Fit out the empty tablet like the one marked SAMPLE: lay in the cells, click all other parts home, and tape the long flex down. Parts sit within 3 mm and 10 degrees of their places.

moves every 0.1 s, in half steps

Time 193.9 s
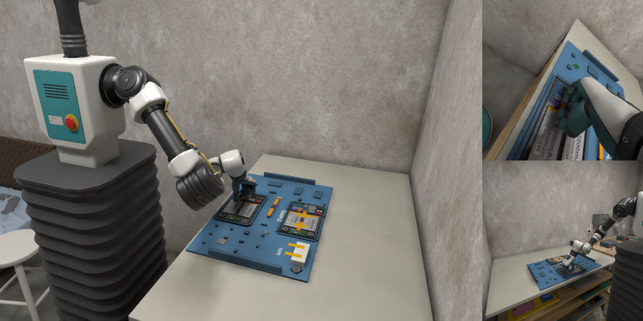C523 R499663534497600492542509590004t518532606i519557601m507544574r490540566l479539560e473596439

Ri498506508
Ri497509511
Ri497510512
Ri497512513
R497518488494502502500t500495501i496520513
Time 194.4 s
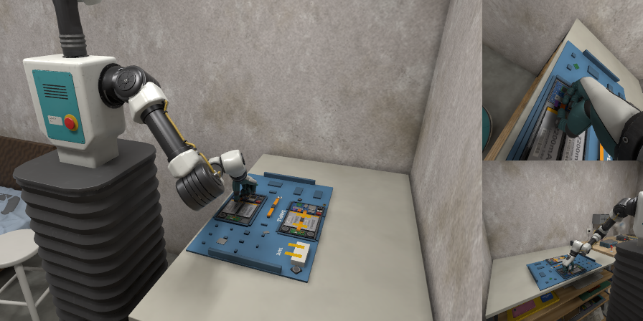C523 R499663534497600492542509590003t518532606i520556601m507544574r490540566l479539560e473596440

R495504490498500502500i495523513
R494494494i495524511
R496490498498500500500t500499500i496523509
R498484502498500500500i497520505
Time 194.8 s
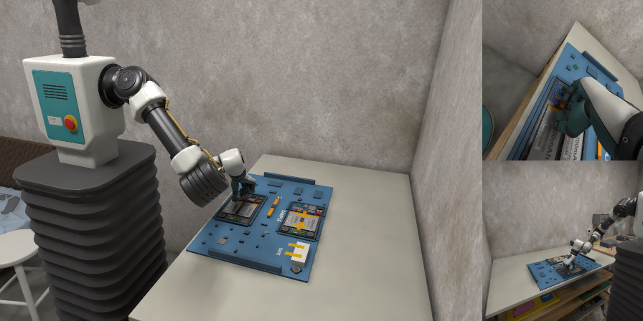C523 R498661533496600493542508590015t518527607i517569610m507544574r490540566l479539560e477591438

R500476502
R501476508498496500500i500503500
R503482516500488498500i502489496
R510492529502476498500i502486495
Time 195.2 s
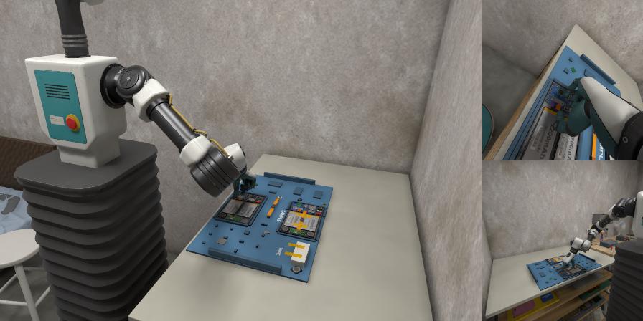C523 R498657534497600492539508592019t518527607i516577611m507544574r490540566l479539560e483585438

R521496545502462498500
R530498560502452500500
R536500568504444500500
R538498573506440498500i500499500
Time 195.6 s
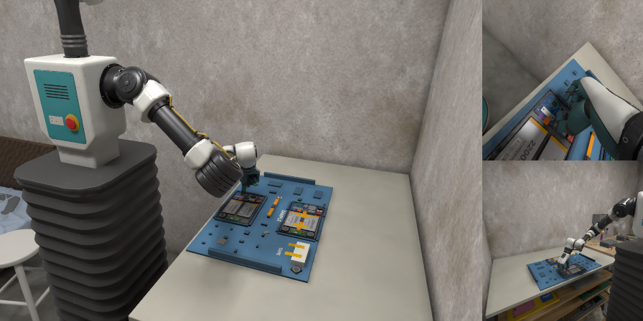C523 R504657544499600494509506599014t518527607i517568608m507544574r490540566l479539560e485591447

R537496575506438498500
R537498575506436500500
R534506570506438502500
R530514566506444502500
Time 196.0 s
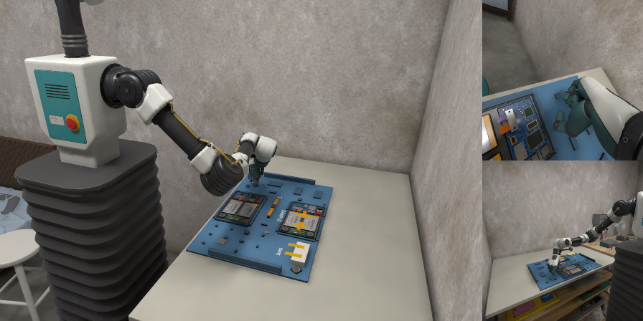C523 R512658559500600498467502594013t518527607i517567608m507544574r490540566l479539560e485602468

R521516551504458500500
R514512535502470498500
R507506514500484498500
R502500504
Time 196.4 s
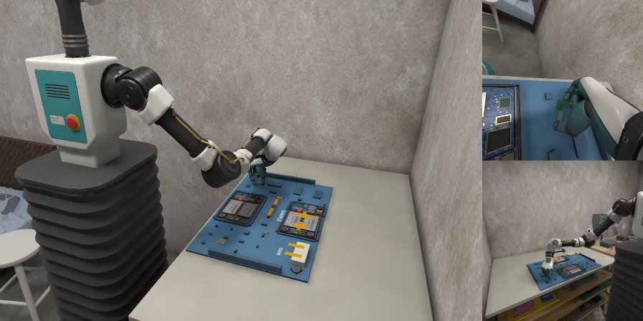C523 R515661567500600500446500584013t518527607i517567608m507544574r490540566l479539560e483605485

hold
hold
hold
hold
R498496498
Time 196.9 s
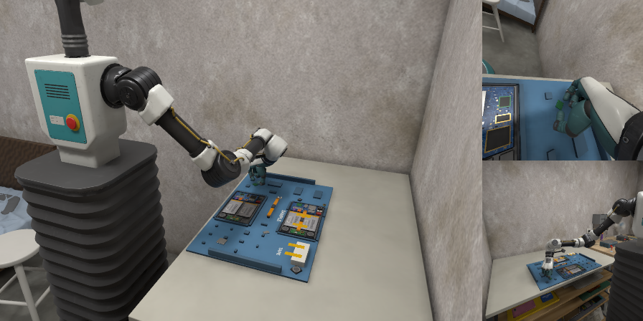C523 R516661567500600500446500584013t518527607i517567608m507544574r490540566l479539560e483605486

hold
hold
hold
R494508506
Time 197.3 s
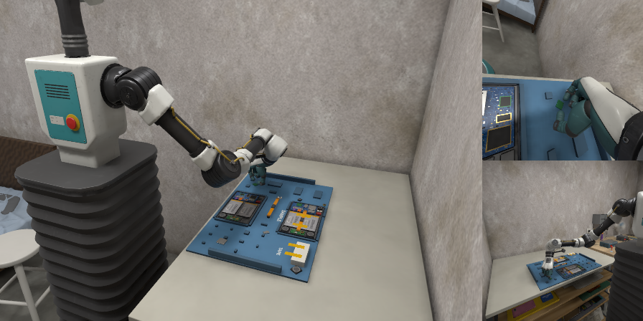C523 R516661567500600500446501584013t518527607i517567608m507544574r490540566l479539560e483605485

R491518509
R491520509
R496512506502500500500
R498506502
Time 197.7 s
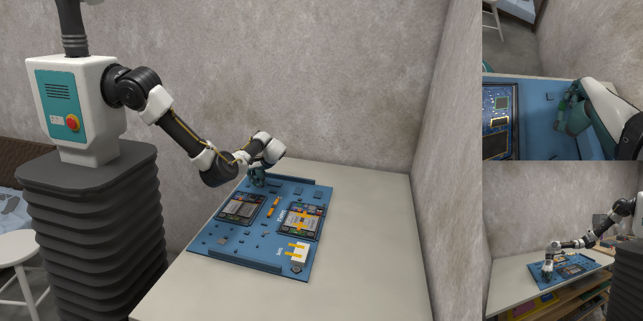C523 R515665568500600500446500584013t518527607i517567608m507544574r490540566l479539560e481607488

hold
hold
Rt500505499i501495500
hold
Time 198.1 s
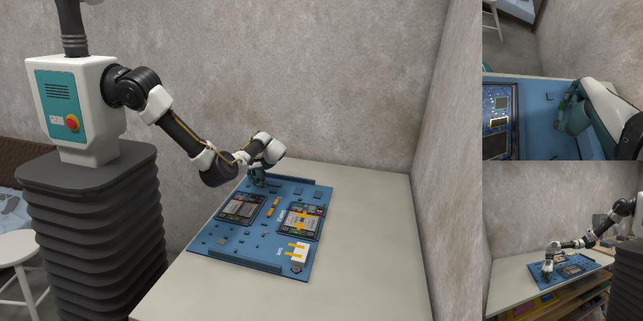C523 R515665568500600500446500584010t518530606i518565608m507544574r490540566l479539560e481607488

Rt500504500
Ri500495500
Rt500501500
Rt500498499i500499499
R498500498t500501498i500497498m500500498r500500499l500500499
